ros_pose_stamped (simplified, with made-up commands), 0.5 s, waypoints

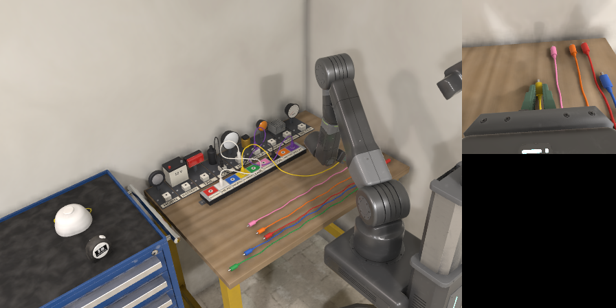R 484 -306 16, 2 -73 -69, -100 -3 0, 13. Base. Camera -547 873 1205, 68 -42 -59, -58 -81 -9
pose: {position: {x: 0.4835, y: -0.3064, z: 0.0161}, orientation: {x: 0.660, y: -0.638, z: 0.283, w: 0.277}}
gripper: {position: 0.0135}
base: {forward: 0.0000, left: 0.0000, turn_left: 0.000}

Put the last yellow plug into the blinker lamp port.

pose: {position: {x: 0.4970, y: -0.2774, z: 0.1344}, orientation: {x: 0.612, y: -0.756, z: 0.145, w: 0.183}}
gripper: {position: 0.0003}
base: {forward: 0.0001, left: 0.0000, turn_left: 0.000}
